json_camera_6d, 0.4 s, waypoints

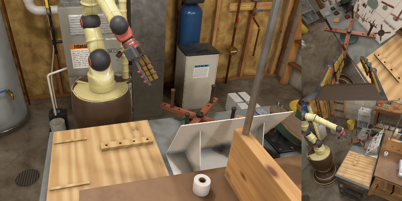R -3 -100 1264, 49 82 30, -33 49 -81, 60. Base. Camera 793, 1 -85 -52
{"arm": {"position": [-0.003, -0.100, 1.264], "rotation": [0.809, -0.296, -0.508, -0.328, 0.490, -0.808], "gripper": 0.060}, "base": [0.000, 0.000, 0.000]}

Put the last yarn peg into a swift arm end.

{"done": true}
